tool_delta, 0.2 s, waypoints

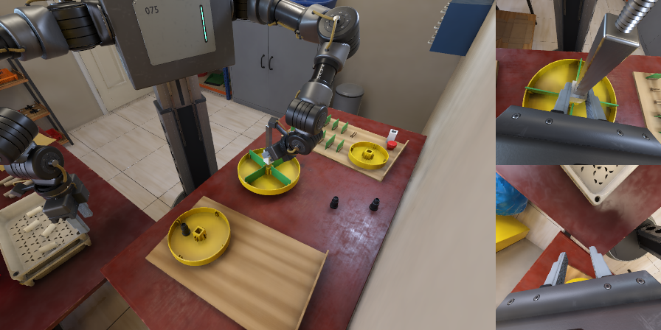R -455 529 380, 0 100 0, -29 0 96, 42. L 47 560 668, -44 70 55, 78 0 62, 26. Base. Camera 679, -3 68 74, 100 5 0

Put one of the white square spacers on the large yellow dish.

R500500500 L489500511500499500474 B500500500
